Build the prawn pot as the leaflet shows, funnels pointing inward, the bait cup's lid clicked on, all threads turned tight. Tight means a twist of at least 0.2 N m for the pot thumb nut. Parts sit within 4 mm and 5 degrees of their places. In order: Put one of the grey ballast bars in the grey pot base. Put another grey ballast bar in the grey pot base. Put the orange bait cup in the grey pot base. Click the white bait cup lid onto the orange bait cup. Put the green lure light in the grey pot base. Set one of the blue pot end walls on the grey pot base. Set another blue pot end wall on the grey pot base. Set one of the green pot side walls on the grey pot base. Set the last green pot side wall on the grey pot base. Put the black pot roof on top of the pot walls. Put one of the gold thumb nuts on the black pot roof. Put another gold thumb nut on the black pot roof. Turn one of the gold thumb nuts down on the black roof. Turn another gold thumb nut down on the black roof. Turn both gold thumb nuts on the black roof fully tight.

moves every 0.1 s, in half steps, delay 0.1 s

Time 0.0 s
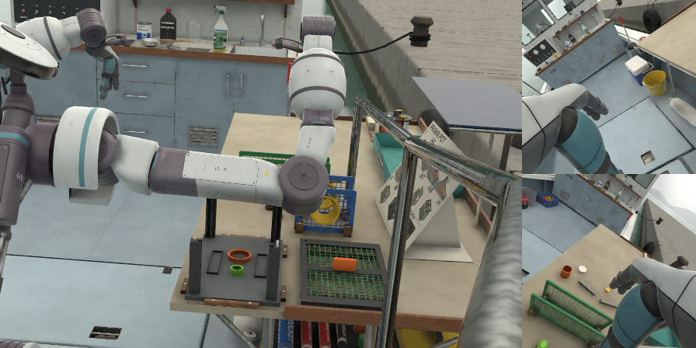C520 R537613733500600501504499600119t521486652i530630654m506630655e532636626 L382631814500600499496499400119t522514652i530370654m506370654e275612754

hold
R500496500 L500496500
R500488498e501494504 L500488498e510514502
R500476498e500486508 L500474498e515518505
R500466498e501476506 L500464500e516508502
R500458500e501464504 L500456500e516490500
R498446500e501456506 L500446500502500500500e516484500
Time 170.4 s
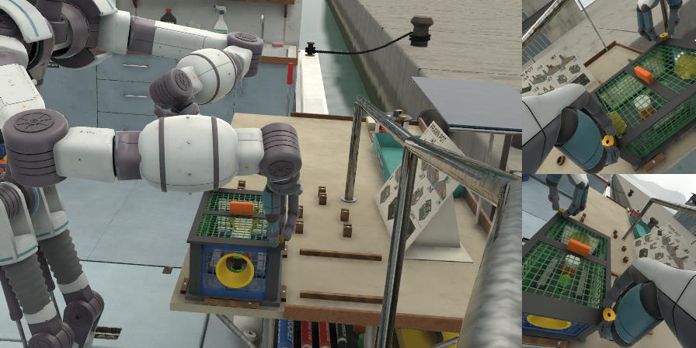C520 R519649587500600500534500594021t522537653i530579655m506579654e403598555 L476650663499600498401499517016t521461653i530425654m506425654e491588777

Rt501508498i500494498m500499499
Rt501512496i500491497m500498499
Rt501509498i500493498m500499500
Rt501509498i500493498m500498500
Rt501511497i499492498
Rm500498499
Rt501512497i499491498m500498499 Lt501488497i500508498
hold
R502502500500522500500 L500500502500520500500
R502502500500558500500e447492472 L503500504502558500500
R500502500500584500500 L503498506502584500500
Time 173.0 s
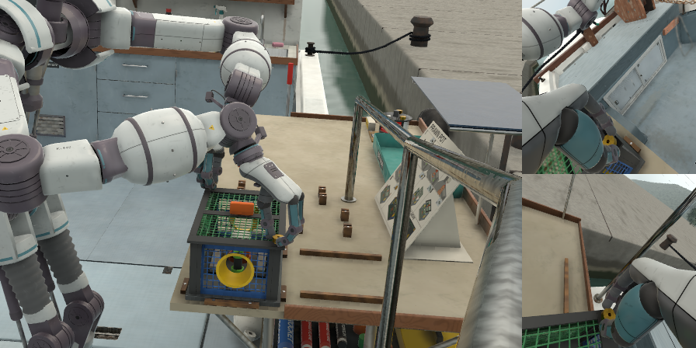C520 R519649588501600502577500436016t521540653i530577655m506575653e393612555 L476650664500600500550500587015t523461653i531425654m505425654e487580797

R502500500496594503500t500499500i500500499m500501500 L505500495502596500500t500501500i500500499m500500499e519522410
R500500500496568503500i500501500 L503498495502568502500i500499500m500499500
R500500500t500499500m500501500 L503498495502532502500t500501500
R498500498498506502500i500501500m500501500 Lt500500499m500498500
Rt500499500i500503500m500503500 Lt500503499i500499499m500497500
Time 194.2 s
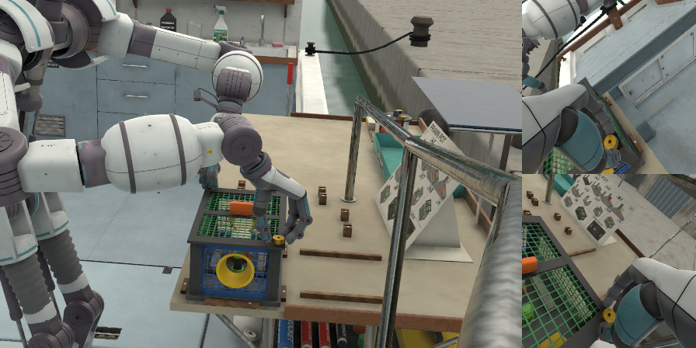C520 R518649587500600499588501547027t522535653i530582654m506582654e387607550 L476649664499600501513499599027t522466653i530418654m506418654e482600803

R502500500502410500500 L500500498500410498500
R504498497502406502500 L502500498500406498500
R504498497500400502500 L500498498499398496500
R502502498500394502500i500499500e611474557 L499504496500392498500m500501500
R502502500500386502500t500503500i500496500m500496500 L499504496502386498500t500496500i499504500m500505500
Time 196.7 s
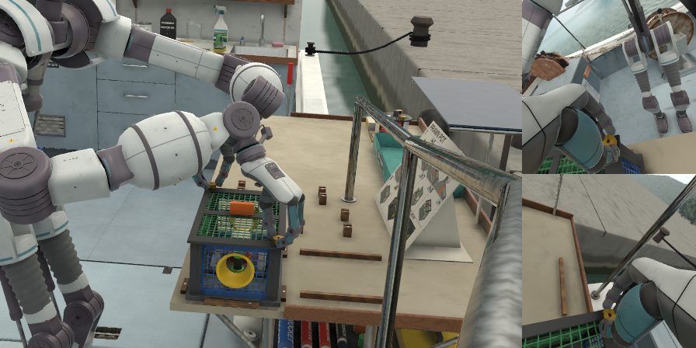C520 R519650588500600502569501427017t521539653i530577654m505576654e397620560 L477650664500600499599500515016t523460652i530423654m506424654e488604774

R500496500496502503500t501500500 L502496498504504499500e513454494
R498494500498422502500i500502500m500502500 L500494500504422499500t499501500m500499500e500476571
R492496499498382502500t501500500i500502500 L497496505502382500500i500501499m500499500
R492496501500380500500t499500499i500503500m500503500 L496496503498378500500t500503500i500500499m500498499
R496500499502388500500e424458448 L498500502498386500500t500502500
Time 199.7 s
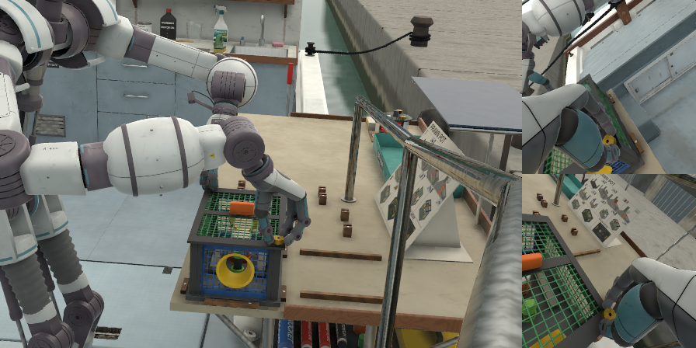C520 R518650587499600499592501540017t522540652i530577654m506577654e386610551 L476650664500600500519500598016t523460653i530424654m505423654e480608802

R504500501500590498500 L506498497500590502500e524490435
R504500499498594498500 L506498497500596502500t498489497i499508498
R504500499498598500500 L506498497500602502500i499507498e529484404
R506500499498608500500 L505500495502610502500t498490497
R506498499498616500500t501510497i499494498m500497499 L505498495502620500500t499493498i500505499m500502499
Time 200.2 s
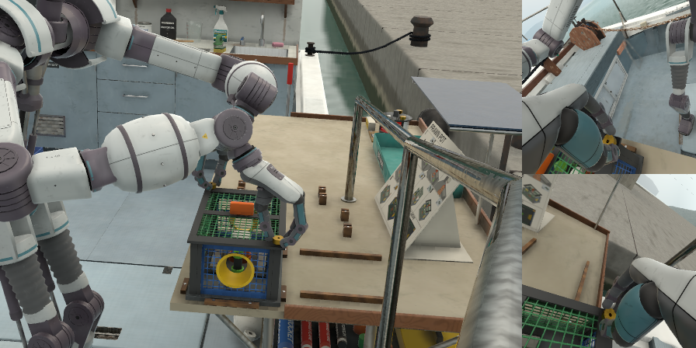C520 R519650588500600501593501463016t521540652i530577654m506577654e388617554 L476650665500600499583501556016t523460653i530424654m506423654e485606786

R506498497496622501500t500503500i500498500m500499500 L503498493502624500500t500498500i500502500m500501500e519476373
R504498497496614503500t501500500i500501500m500501500 L503498493502614500500t500501500i500499500m500499500
R502498500496574503500t501500500 L501498494504574499500
Ri500502500m500502500 Lt499501499i500500499
Rt500500499i500502500 Lt500501500m500499500
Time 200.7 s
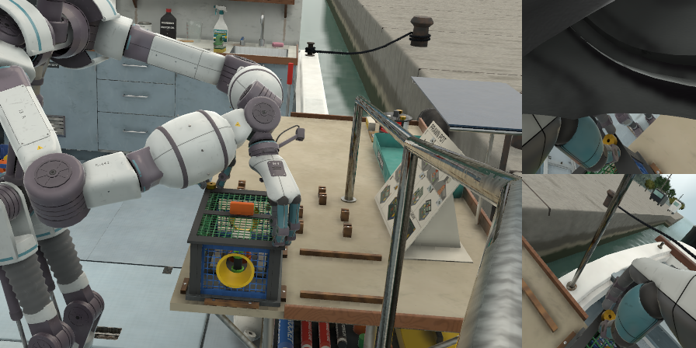C520 R520650588501600502528501404019t521538653i530577654m505578654e408625569 L477650664499600499595501468019t523461653i531421655m506422654e489602761

Rt500498499i500503500m500503500 Lt500504500i500498499m500496500
hold
R500500500500500502500 Lm500498500
R500500500500490502500t500499501i500501500e492490489 L500500500500490500500e504486512
R498498498500450502500t500499501i500501500m500501500 L498496502500450500500t499501500i499500501e506470550
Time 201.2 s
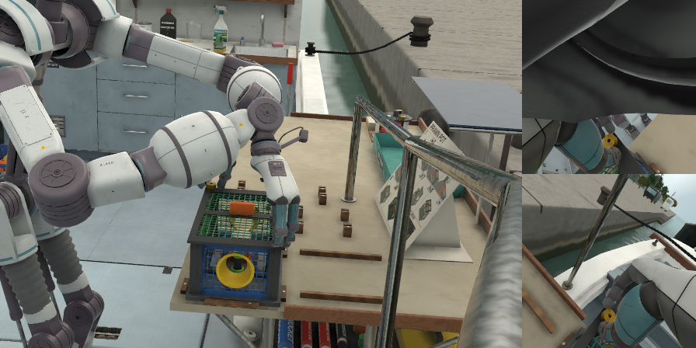C520 R519650588500600501526501403024t521536652i530580654m505581654e409625570 L477650664499600500594501466026t523465653i531419654m506418654e490602759

R496496499500408500500t500499501 L499494504500408498500e501478591
R492496499502384500500 L499494504498384500500e487514618
R492496501502382500500 L494498503496382501500
R496498499504388499500e420460444 L498498502496388501500
R500500498504396497500i500501500 L500498502498396500500
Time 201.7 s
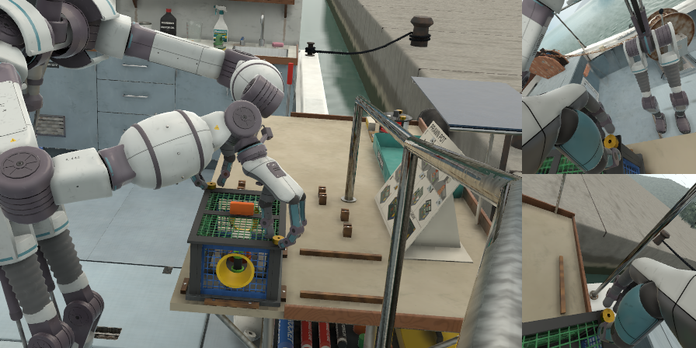C520 R519649587498600499583501444027t521534653i530581654m505582654e393618557 L476650664500600501593499536027t522466653i530418655m506418654e488601779

R499500496506404497500e456464469 L500500502496404503500
R498500498506410499500 L498500500496410501500
R499496496504414499500 L498498500496414501500
R500498498504416499500 L496498501498416500500e480504552
R500500498504416499500 L496500501498416500500e473546535
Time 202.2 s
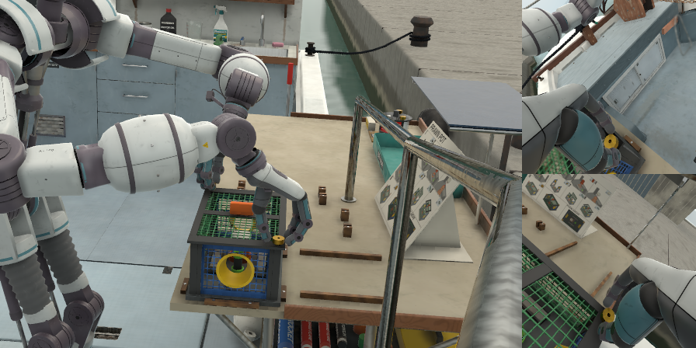C520 R518649587499600499597501523027t521534653i530582654m505582654e385610551 L476650664500600501537499593027t522466653i530418655m506418654e483600799

R502500498504416499500 L498500498498416498500e464592516
R502500498502412500500 L500502498498412498500e463606496
R502498498502406502500 L500500498500406498500
R502496500500400502500 L500498498499400496500
R502502500500394502500 L499500496499394496500
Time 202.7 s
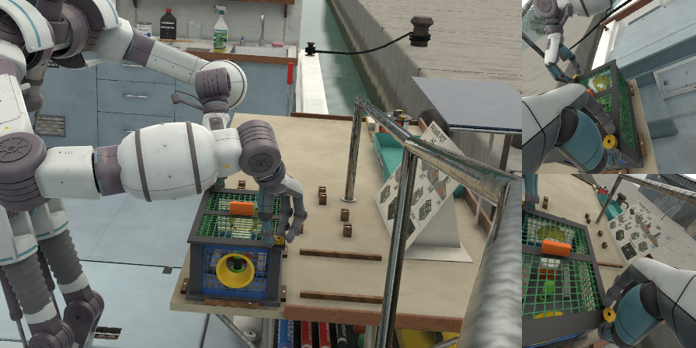C520 R518649586501600500563500578027t521534653i530582654m505582654e396610555 L476650664498600501473499596027t522466653i530418655m506418654e476617801

R504504499500386502500t500503500i500499500m500498500e617464559 L501504496500386498500t499498500i500504500m500502500
R504504499500382502500t500505500i500496500m500495500 L501504496502382498500t499495500i500506500m500505500
R504500499500414502500t500505500 L500504498502414498500
R500502502499500504500i500499500m500496500 L498502500501500496500t500496500i500501500m500504500e503496495
R498500500497576505500t500502499i499499500m500501500 L498500502502576498500t501496499i500504499m500500499e503456581
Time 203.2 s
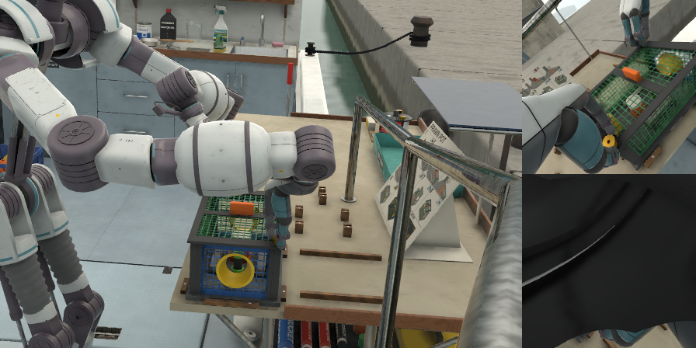C520 R519650586502600501475499597022t521538653i530581654m505579654e421604569 L476650663498600499406498535021t521463653i530422655m506421654e476630780

R494498501498612502500t501508497i499495498m500499499 L499498506502610498500t501490497i500507498m500501499
R496498503500614498500t501513495i499491497m501497498e382522435 L499498504500612500500t501487496i500509497m500502499
R498502502502606498500t502514496i500491497 L501498504498604500500t500489497
R500500502502600498500i500491498m500496499 L503498504496598503500t500488497i500513496m500505499
R501500504502594498500 L504498501496594503500
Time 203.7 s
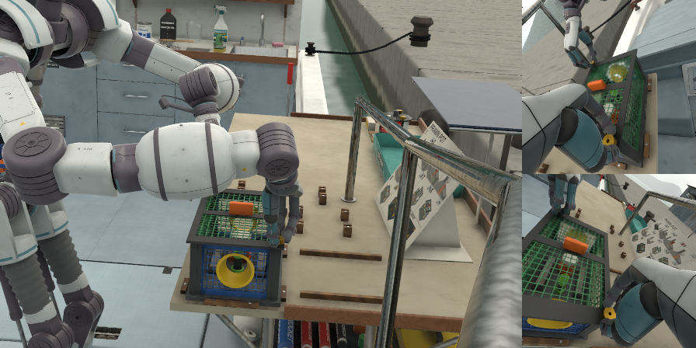C520 R518650586499600499547502588017t521542652i530580654m506578654e400609557 L476651664500600502454498589017t522460653i530423655m506423654e476619799

R501500504501590496500m500496499 L504498501498590502500e516448510
R501502504499586496500t501513496e447514485 L504498501498588502500t500489497i499510497m500503499
R502500502499586496500e463532498 L506498501498586502500t500490497i499508498
R502504502500586498500 L506500501501586504500t500491498i499508498m501502499
R504500501500588498500 L506496499500588502500t499493498i499507498m501501499
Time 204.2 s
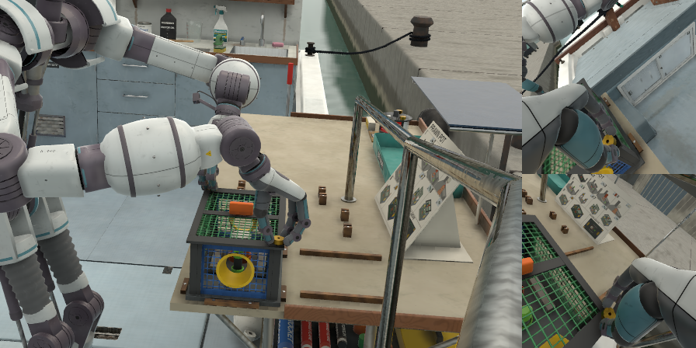C520 R518650587499600500595501530016t521541652i530579654m506577654e385611551 L476651664500600500529500596016t522460653i530424655m505424654e480609801

R504502501500592500500 L506498499500594502500t499494498i499507498
R504502501500598500500 L506498497500600502500t499495498i499506498e528484410
R506500499498606500500 L506498497502608500500t499495499e531470395
R506500499496614501500t502512497 L505498495502618500500
R506500499496622501500t501505499i500497500m500499500 L503500495502624500500t500498500i500503500m500501500e524474374
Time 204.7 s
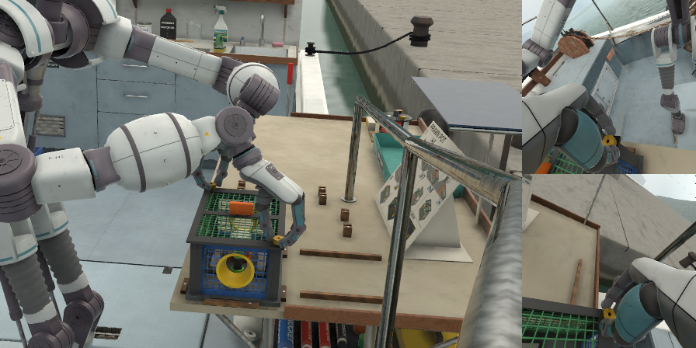C520 R518650588500600502587501451016t521541652i530578654m506577654e390617555 L476651665500600499590500544017t522461653i530423655m506423654e486607782

R506500497496618503500t500501500i500501500m500501500 L503498493502620500500t500500499i501500500m500499500e519468381
R504498497496548503500t500500499 L503496495502548500500t500500499i500499500e516448451
R500496500496458503500i500502500m500502500 L500494498502458500500t499501500m500499500e506464536
R493496497498396502500t501500500i500502500 L498492502502394500500i499500499m500498500
R490498500500378502500t500501499i500503500m500502500 L494496503500378500500t500503500i499500499m500498500e484514620
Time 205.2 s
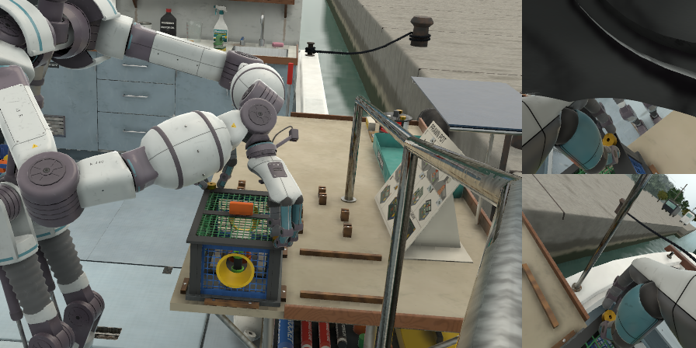C520 R520650587500600501550500413022t520536653i530579654m506578654e403622564 L477650664500600500600500491021t522462653i531419656m506421654e490599767

R494500499502382502500t500501500i500501500m500502500e417458443 L498498500498382500500i500498500m500497500e477522617
R497502496502392500500e435452452 L500500500498390502500i500498500m500498500
R499502496504402499500t500498500m500502500 L500500500496400503500t500501500i500497500
R499500496504408499500t500498500 L498498500496408501500t500501500i500499499
R500496498504412499500i500501500 L496498501496414499500
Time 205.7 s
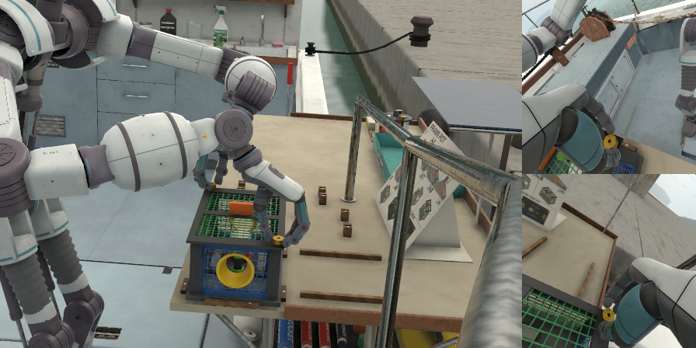C520 R519650587499600498599501490023t521537653i530581654m506580654e385612551 L477650664500600502564499577025t522465653i530418655m506419654e485601792

R498498498504416499500 L496498501496416499500t499501501
R499500496504416501500t500499500 L498500498498416500500m500499500e472542537
R502502498502416502500t501499501 L495502497498416500500e464592514
R504500497502410502500 L498502498498414500500e461612496
R500502498502406502500 L500502500498410498500
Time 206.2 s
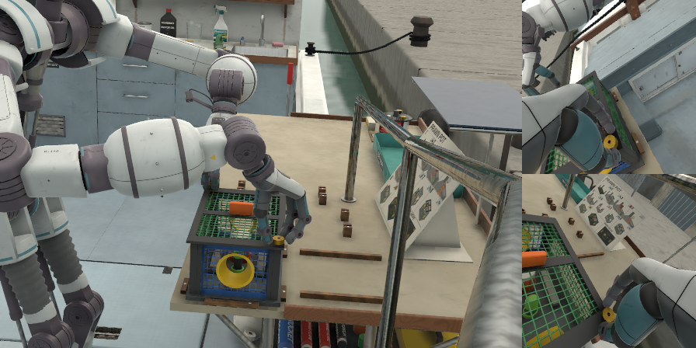C520 R518649587501600499581500559026t521535653i530582654m506581654e389610552 L476650664499600501497499600027t521466654i530418654m506418654e479608803

R502496498502402502500e589484536 L502498498499404496500
R502496500502396502500 L499498496499396496500
R502500500500388502500t500503500i499499501m500499501 L497502496502390498500t500497499i500501500m500501500
R504502499500382502500t500506500i499501501m500496501e624464573 L499504496502384498500t500494499i500504500m500504500
R506500499500398502500i500501500 L501504496502400498500t500494500
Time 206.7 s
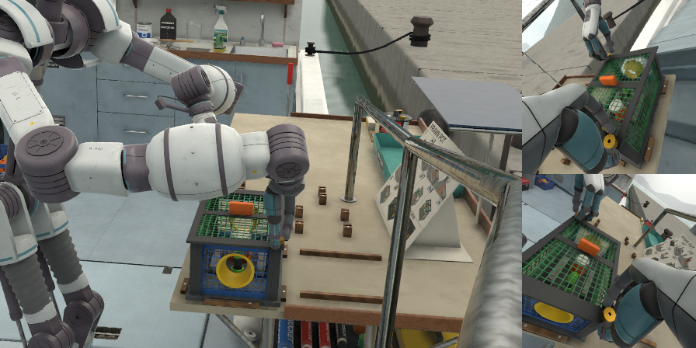C520 R518650586501600500519500598026t522535653i530582654m506581654e410608562 L476650664498600500430499571027t521466654i530418654m506418654e476625792

R502498502501478504500t500501499i500497499m500500499 L500502498502480498500i500504500m500504500
R496502503499562504500t500503499i500493499m500499499e445518463 L498502500502564498500t501500500i500499500m500499500
R492498501500608502500t501509497i500490498m500498498 L499498504501608496500t501494498i500502499m500501500e502444611
R494498503502612498500t501514496i500488497m500496499 L497498505500612498500t501487496i500506498m500502499
R498498502502606498500 L501496504498606500500t501485495i500510497m500504498
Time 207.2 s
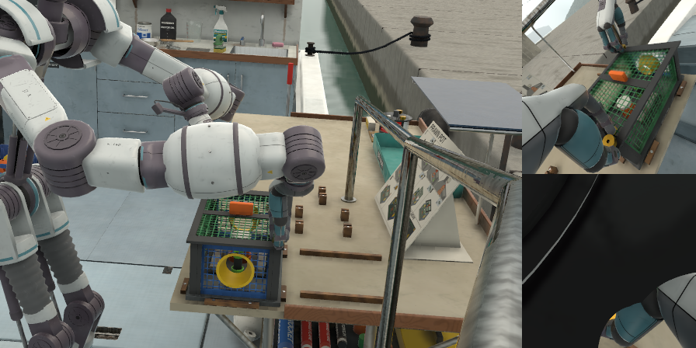C520 R519651586500600499498501600019t522540653i530581655m506579654e412607563 L476651663499600501417498556021t522463654i530421654m506421654e476625791

R500500502502600498500t502514496i499490497m500495498 L505500503496600503500m500505498
R502498502502596498500 L506498501496594503500t500487496m500506498
R502500502501592496500t503514496e427490465 L506498501498590502500e518450511
R502500502501588496500m501496499e444506479 L506498499498588502500
R502500502501586496500e461530496 L506498499498586502500i499508498
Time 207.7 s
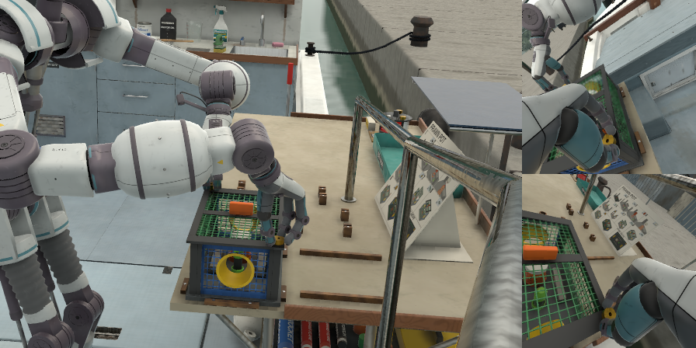C520 R518650587499600499576502565016t521541653i530578654m505577653e390608552 L476651664501600501489499599016t523459652i531423654m505422654e477613803

R504500501500586498500 L506498499501586504500
R504500501500586498500 L506498497500588502500
R504500499498590500500 L506498497500594502500
R504498499498596500500 L504498497500598502500e528488412
R506498499498604500500 L503498495502606502500e532472397
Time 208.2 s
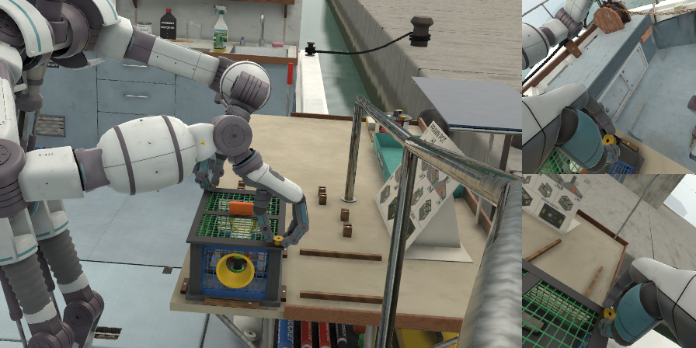C520 R518650587500600501599501488016t522541653i530578654m506577654e385614552 L476651665500600500566500575016t523459652i530423654m505423654e482610792

R506498499498614500500t501512496i500492498m500498499 L503498495502616500500t498488497
R506498497498622500500t500506498i500496499m500499499 L503498493502622500500t499494498i500504499m500502499e524472374
R506498497496624503500t500501500i500501500m500501500 L501498494502624500500t501500500i500499500m500501500
R504498497496594503500t501501500 L501498494502596500500t500501500m500499500
R502498500496550503500t501501499i500502500m500502500 L499498496502550500500i500499500m500499500
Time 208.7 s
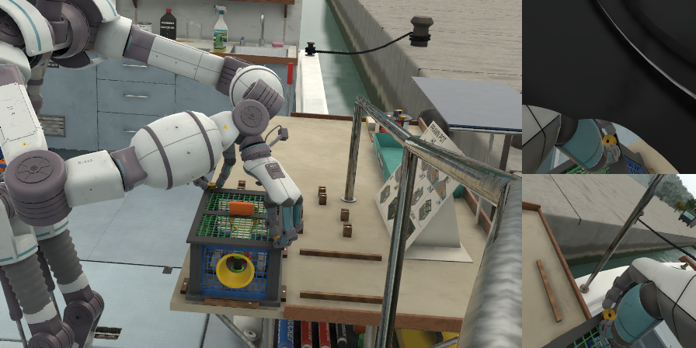C520 R519650587501600502546502411018t521538653i530577654m506577653e403622565 L477651664500600499599500487017t523460653i530423654m505423654e489604766

R498500500t501501499i500502500 Lt499501500m500498500
Rt501501499i500503500m500502500 L498498500502502500500t500502500i500500499m500498500
Rt501500499m500502500 Li500499500m500498500
Rt501499500
Lm500499500
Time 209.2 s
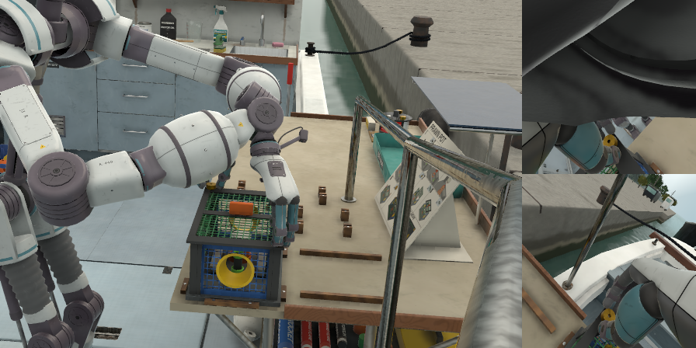C520 R519650588500600501526501403023t522537653i530581654m506579653e409624570 L477650664499600499594500466022t523463653i530421654m505420654e489603760

R500500498500470502500 L500498500500472500500t499501500m500499500e508470525
R498496500500426502500 L500496500500428500500t499502500e507468568
R494494499500394502500t499499500m500501500 L500492502500392500500i500499500m501499500
R492496501502382500500e401464429 L496496503500380500500t499502500
R494498499502384498500e409460438 L497498505498384500500e475528620
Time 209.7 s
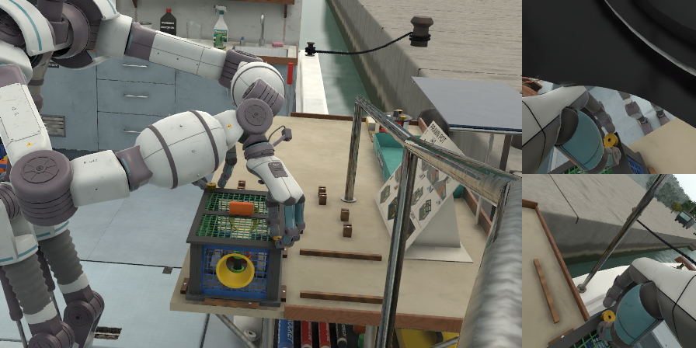C520 R519650587498600500562501422025t523535653i530581654m506580653e400621562 L477650664500600501600500506025t523464653i530419655m505419654e490599770

R495498497504392497500m500501501e426452447 L498500502496392501500
R498500498504400499500 L498500502496400501500
R500500498504408499500t500499501 L500500500496408501500
R500496498506414499500 L500498500496414501500
R500498498506416499500 L498498500496416501500
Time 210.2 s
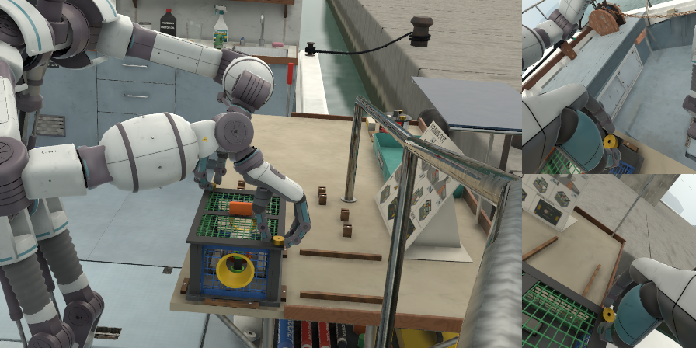C520 R518650587499600498600501493026t522535653i530581654m506582654e385612551 L476650664500600502563499577026t522465653i530418654m506419654e484602794

R499498496504416499500 L496498501498416500500e477518546
R500500498502414500500 L496500499498416500500t499501500e468564526
R500500498502412500500 L498502498498412498500e460604505
R502500500502408502500 L500502500498406498500e465598488
R502500498502404502500 L500500500500402498500
